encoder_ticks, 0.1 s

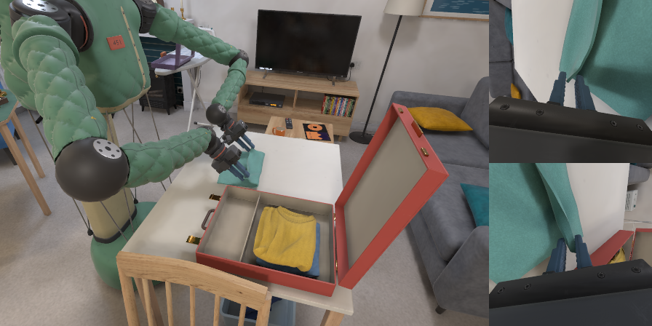R joints 70 44 -111 125 8 -74 10, 644 -115 40, 71 6 -70, 70 6 72, 16. L joints 57 41 -99 126 6 -87 10, 621 95 41, 71 6 -70, -69 -7 -72, 17. Torso joints 756. Base. Camera 815 -924 668, -17 81 -57, 97 23 3
2842,2548,780,3469,2134,1211,2164,16,2700,2517,925,3478,2113,1056,2159,17,756,0,0,2048

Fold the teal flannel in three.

2846,2550,783,3481,2140,1202,2161,16,2701,2517,928,3489,2116,1045,2158,17,756,0,0,2048
